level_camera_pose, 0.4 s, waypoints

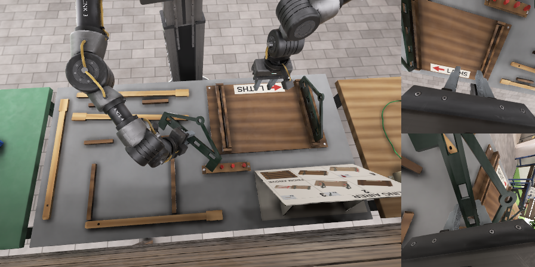R -29 819 297, 50 71 49, 45 -70 55, 34. L 231 667 436, 0 100 -1, -100 0 -8, 36. Base. Camera 920, 2 93 36, 100 -2 0
R493705324550571549545430555034 L558667359500600499400500492036 B500500500

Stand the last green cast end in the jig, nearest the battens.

R505700337582541541535409522000 L530661357500600500400500492036
